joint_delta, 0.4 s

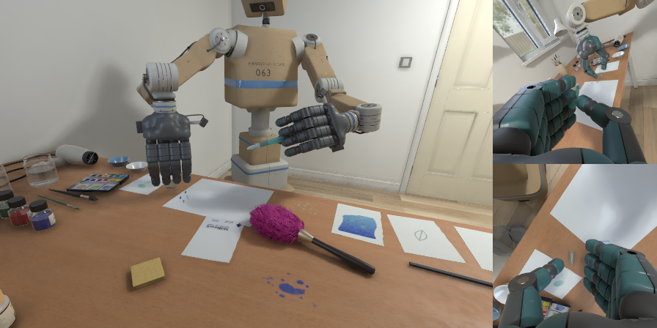R joints 15 55 90 55 -102 10, 464 -531 56, 1 -1 -100, 100 -10 1, 40, tips 0 -35 181, 43 30 184, 14 30 184, -14 30 184, -43 30 184. L joints 59 -7 32 84 -76 -31, 614 -229 171, -11 -98 -18, -86 18 -47, 0, tips 0 15 178, 43 -9 183, 14 -9 183, -14 -9 183, -43 -9 183. Torso joints 455. Camera 1158 -595 332, -86 38 -35, 40 92 2

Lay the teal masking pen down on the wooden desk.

R557498552526462581501t500501500i500501500m500501500r500501500l500501500 Lt500482492i500509496m500509496r500509496l500508496
